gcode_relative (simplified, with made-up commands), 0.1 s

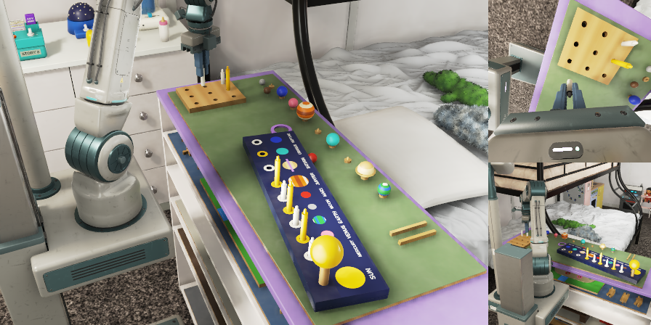R 417 319 141, -1 1 -100, 91 41 -1, 10. Base. Camera -49 -999 754, 34 76 -56, 91 -42 -1

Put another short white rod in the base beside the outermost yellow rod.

G91 G1 X1.4 Y-23.1 Z3.0 A0.0 B0.3 C-2.1 S0.0
